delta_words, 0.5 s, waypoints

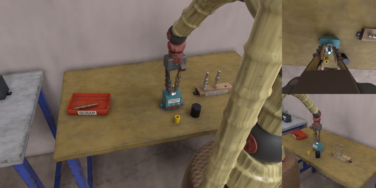R 143 669 822, 0 100 -1, 95 0 31, 26. Camera 1610, -1 65 76, 100 2 0

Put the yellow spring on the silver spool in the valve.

R right 4 up 2 tipaway 0 close 1
